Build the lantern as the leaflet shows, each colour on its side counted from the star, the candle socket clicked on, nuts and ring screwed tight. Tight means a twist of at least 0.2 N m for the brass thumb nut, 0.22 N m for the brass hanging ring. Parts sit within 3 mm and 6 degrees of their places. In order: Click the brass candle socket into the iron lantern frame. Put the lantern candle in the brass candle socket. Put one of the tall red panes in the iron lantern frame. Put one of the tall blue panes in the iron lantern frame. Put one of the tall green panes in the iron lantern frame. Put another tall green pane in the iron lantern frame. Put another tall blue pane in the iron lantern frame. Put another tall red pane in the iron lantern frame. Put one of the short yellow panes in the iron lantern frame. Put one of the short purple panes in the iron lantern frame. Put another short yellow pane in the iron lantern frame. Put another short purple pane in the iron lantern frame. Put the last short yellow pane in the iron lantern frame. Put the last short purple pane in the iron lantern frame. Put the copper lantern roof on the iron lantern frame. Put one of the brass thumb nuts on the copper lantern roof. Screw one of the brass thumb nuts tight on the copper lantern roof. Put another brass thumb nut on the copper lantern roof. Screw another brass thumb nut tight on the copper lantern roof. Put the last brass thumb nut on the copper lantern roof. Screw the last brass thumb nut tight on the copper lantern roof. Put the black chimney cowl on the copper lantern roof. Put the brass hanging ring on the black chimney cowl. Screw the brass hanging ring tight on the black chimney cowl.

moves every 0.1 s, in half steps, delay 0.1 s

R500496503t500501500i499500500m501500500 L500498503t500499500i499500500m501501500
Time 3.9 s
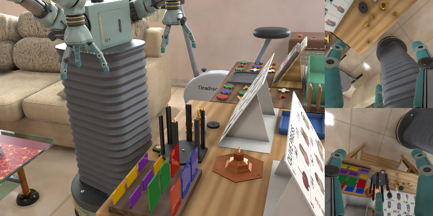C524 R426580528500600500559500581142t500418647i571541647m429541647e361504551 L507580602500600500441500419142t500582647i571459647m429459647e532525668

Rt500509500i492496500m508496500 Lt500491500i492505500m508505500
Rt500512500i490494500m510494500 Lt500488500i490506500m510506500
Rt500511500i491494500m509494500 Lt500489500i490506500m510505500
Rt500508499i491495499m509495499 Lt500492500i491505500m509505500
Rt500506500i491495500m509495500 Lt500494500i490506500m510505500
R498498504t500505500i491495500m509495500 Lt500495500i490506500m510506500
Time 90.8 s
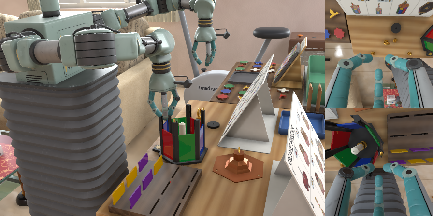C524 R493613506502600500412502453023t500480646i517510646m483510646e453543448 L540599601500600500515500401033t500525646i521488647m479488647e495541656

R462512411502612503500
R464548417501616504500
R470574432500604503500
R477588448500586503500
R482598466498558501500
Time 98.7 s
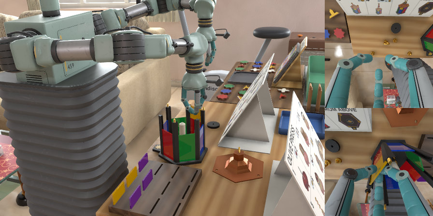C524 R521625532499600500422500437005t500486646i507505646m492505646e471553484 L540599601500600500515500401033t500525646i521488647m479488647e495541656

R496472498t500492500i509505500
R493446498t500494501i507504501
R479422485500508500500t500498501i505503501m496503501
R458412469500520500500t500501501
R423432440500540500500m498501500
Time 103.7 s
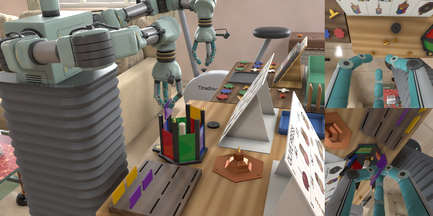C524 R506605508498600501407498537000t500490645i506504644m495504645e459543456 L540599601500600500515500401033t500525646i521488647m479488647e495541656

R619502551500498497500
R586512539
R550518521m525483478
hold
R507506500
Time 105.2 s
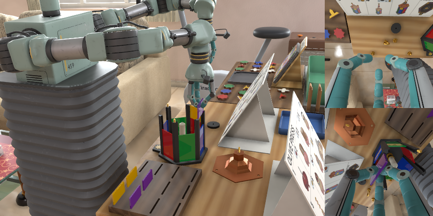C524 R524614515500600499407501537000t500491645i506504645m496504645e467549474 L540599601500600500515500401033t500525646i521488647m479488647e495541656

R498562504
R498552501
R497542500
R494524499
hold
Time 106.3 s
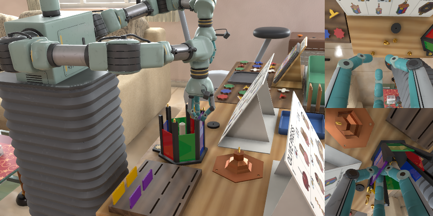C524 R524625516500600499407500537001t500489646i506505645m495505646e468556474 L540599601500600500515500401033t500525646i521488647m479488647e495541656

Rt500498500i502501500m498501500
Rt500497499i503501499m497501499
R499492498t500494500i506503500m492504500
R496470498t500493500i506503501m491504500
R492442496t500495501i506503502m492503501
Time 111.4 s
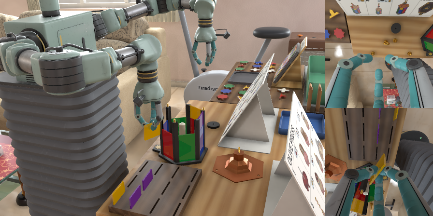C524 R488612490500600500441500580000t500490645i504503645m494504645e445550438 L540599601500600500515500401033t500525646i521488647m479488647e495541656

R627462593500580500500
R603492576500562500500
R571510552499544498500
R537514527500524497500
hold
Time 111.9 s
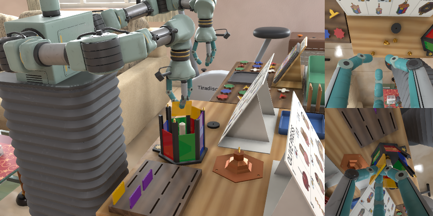C524 R511607506499600500484500599000t500490645i504504645m494504645e460550457 L540600601500600500515500401033t500525646i521488647m479488647e495541656

R503502500
hold
hold
hold
R496496498500500490500
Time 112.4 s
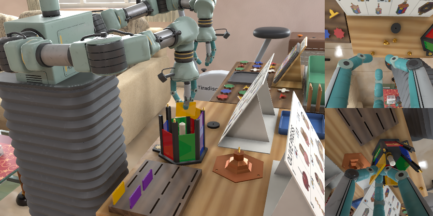C524 R511608506500600500485500599000t500490645i504504645m494504645e460550457 L540599601500600500515500401033t500525646i521488647m479488647e495541656

R493496498500502480500
R492494496
hold
hold
hold
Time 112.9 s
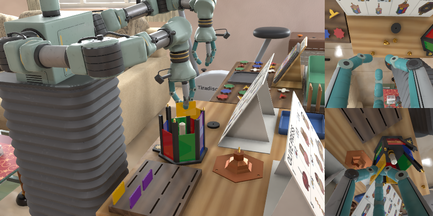C524 R511607505508600500486501599000t500490645i504504645m494504645e458551454 L540599601500600500515500401033t500525646i521488647m479488647e495541656

hold
R496508498
R495518496
R495526496
R498528497499498498500
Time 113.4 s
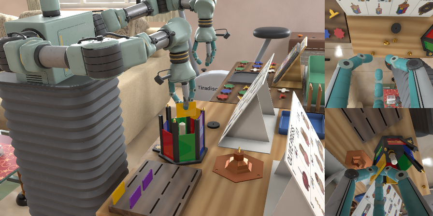C524 R511609505508600500486501599000t500490645i504504645m494504645e458553453 L540599601500600500515500401033t500525646i521488647m479488647e495541656

R499526498
R497522500
R497514500
hold
hold
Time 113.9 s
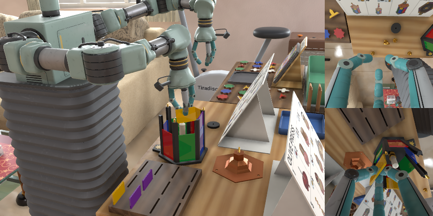C524 R511613505509600500485502599000t500490645i504504645m494504644e458556453 L539599601500600500515500401033t500525646i521488647m479488647e495541656

hold
hold
hold
hold
hold
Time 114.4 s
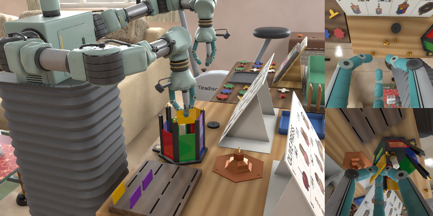C524 R511614505509600500485502599000t500490645i504504645m494504644e458556453 L540599601500600500515500401033t500525646i521488647m479488647e495541656

R497496500
hold
hold
R494514499
R494532499
R496546498
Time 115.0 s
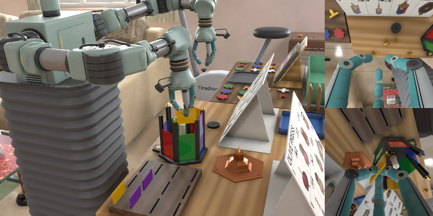C524 R511615505509600500485502599000t500490645i504504645m494504644e458557453 L540599601500600500515500401033t500525646i521488647m479488647e495541656

R497548500
R499540498
R497532500
R496520498
hold
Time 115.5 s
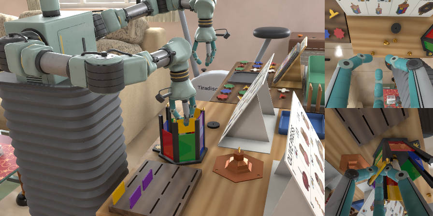C524 R511624505509600500485502599000t500490645i504504645m494504644e458562454 L540599601500600500515500401033t500524646i521488647m479488647e495541656

hold
hold
R497498500
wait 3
R497498500
hold
hold
R497500500t500511494i486491490m514492491
Rt500500501i499500500m501500500
Rt500498500i501501500m499501500
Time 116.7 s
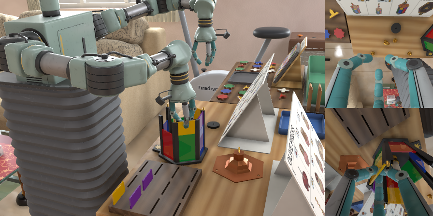C524 R511625505509600500485502599000t500489646i505504645m494504645e458563454 L540599601500600500515500401033t500525646i521488647m479488647e495541656

Rt500498500i502501500m498501500
Rt500497499i503501499m497501499
R499496498t500494500i508504500m494503500
R497472500t500492500i509504501m494503501
R496446498t500495500m494503501
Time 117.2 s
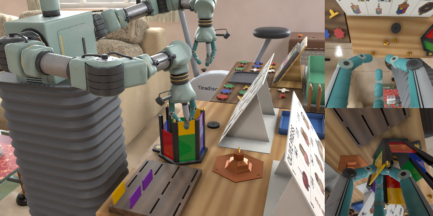C524 R511625505509600500485502599012t500483646i510507645m489507645e458563454 L540599601500600500515500401033t500525646i521488647m479488647e495541656

R486414488500492500500t500498501i505502501m495502502
R471400471498482501500m497502501
R445426439498462501500i502501500
R419468413498442504500
R406528395496426505500m499500500
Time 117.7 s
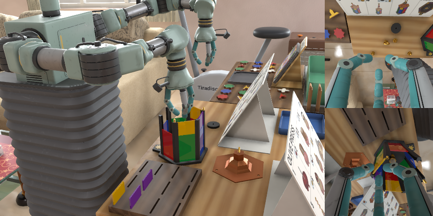C524 R507611500509600500474503596023t500480647i517510647m483510647e452552446 L540599601500600500515500401033t500525646i521488647m479488647e495541656

R406568395495420506500
R409596400496418508500
R414606407496418508500
R418608412497420510500
R422602418496424508500
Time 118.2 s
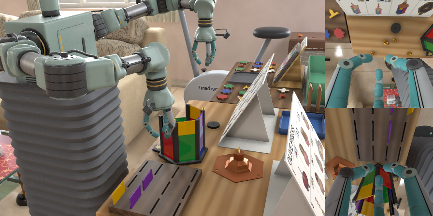C524 R487627478504600500424502564024t500480647i517510647m483510647e435558429 L540599601500600500515500401033t500524646i521488647m479488647e495541656

R435582431498438507500
R451560449499454506500
R470536470500472503500
R484516485
hold
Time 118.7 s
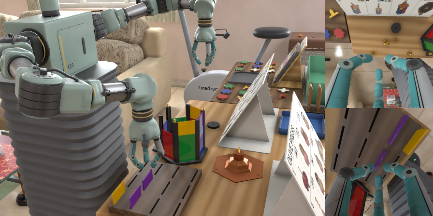C524 R478640469500600500408500538024t500480647i517510647m483510647e427563424 L540599601500600500515500401033t500525646i521488647m479488647e495541656

hold
hold
R497516502
R496532505
R496548505
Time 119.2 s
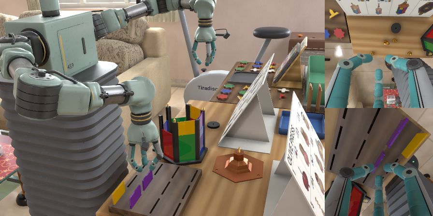C524 R478642469500600500407500537024t500480647i517510647m483510647e426564424 L540599601500600500515500401033t500525646i521488647m479488647e495541656

R495548504t500505500i497498500m504498500
R496544501t500506500i496497500
R496536501t500506500i496497500m505497500
R497524500t500506500i496497500m505497500
Rt500506500i495498500m505497500
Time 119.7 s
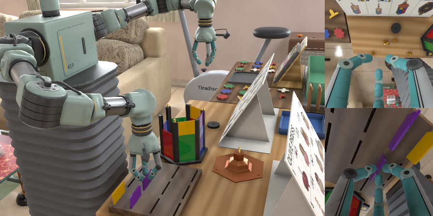C524 R477651469500600500407500537013t500487647i513507647m487507647e427569425 L540599601500600500515500401033t500525646i521488647m479488647e495541656

Rt500506500i495498500m505497500
Rt500500499i495497500m505497500
Ri495496499m506496499
Ri494496499m501499499
Rt500506498i495496497m506496497
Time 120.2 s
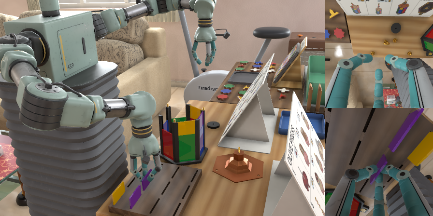C524 R478651469500600500407500537004t500487647i508505647m493505647e427570425 L540599601500600500515500401033t500525646i521488647m479488647e495541656

Rt500516493i485491490m516490489
R498484501t500524487i476485480m526484479
R498460501t500525484i473483476m528482475
R498422504500502500500
R502386509500504500500m527482476
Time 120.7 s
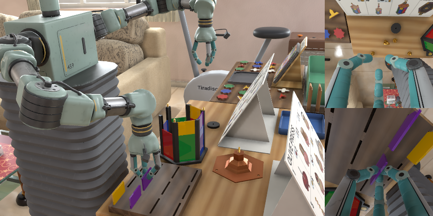C524 R478647469500600500407500538000t500491646i505505646m495505646e427567425 L540599601500600500515500401033t500525646i521488647m479488647e495541656

R510364530500514500500
R522362561500528500500
R533370590500542500500
R542380611501552502500
R547388622500558500500
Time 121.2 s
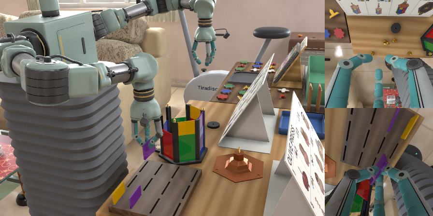C524 R483621481500600500416500555000t500491646i505505646m495505646e435554429 L540599601500600500515500401033t500525646i521488647m479488647e495541656

R549396628500562500500
R552414635500562500500i474482477m526481477
R555438643500562500500
R558464651500562500500
R560482657500562500500
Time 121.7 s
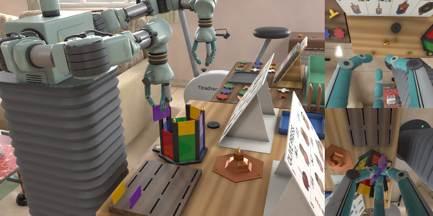C524 R494606508500600500446500584000t500491646i505504646m495504646e455548450 L540599601500600500515500401033t500525646i521488647m479488647e495541656

R559492655502560499500
R556496650502558499500
R546504627500548497500
R533512592500536497500
R519516556500522497500
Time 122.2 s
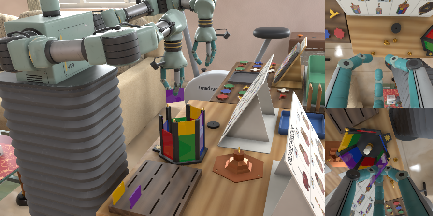C524 R506606537500600499482501598000t500491646i505504646m495504646e468550476 L540599601500600500515500401033t500525646i521488647m479488647e495541656

Ri475481477m525481477
Ri473483476m528483476
R498500501
hold
hold
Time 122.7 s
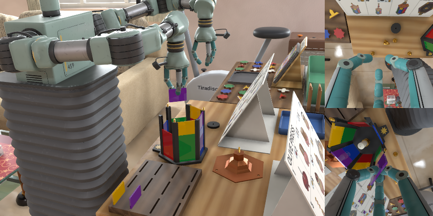C524 R507608539500600500485500599000t500491646i505505646m495505646e469551479 L540599601500600500515500401033t500525646i521488647m479488647e495541656

R499510498503500500500
R498520497
R498530497504500502500
R498530497
R496536498
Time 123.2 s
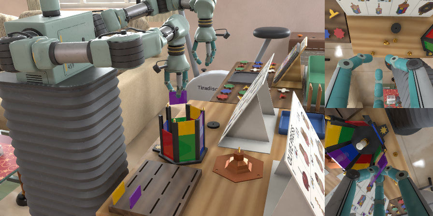C524 R507612539499600502485498599000t500491646i505505646m495505646e469555478 L540599601500600500515500401033t500525646i521488647m479488647e495541656

R496540498
R497548500
R497554500
R497550500
R497540500
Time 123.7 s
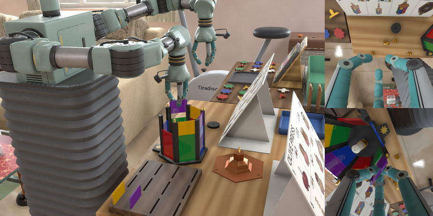C524 R507622539499600502485498599000t500491646i505505646m495505646e469561478 L540599601500600500515500401033t500525646i521488647m479488647e495541656

R497524500
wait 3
R497500500t500518489i479487483m522486483
Rt500506497i492495495m508495495
Rt500499500i501500500m499500500
Rt500498500i502501500m498501500
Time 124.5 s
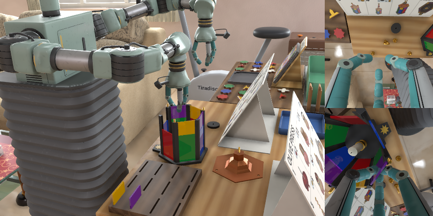C524 R507625539499600502485498599003t500489647i507505646m494505647e469563478 L540599601500600500515500401033t500524646i521488647m479488647e495541656

Rt500497500i503501500m498501500
R496496498t500497500i503502500m497502500
R496472498t500492500i508504500m491504500
R495444496t500496500i505502500m494502500
R488414484499496498500t500495500i507503500m492503500
